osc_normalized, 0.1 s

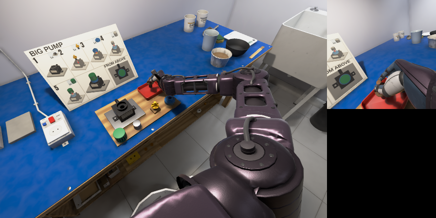R 596 -324 103, 71 41 -57, 49 -87 -1, 2, tips 12 29 104, 13 49 105, 6 38 52, -9 35 47, -19 35 43. Base. Camera 110 -47 580, 48 -36 -80, -60 -80 0

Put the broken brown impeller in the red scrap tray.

[0.001, 0.002, -0.036, 0.000, 0.000, 0.000, 1.00, 0.000, 0.000, 0.000, 0.000, 0.000, 0.000, 0.000, 0.000, 0.000, 0.000, 0.000, 0.000, 0.000, 0.000, 0.000, 0.000, 0.000, 0.000]
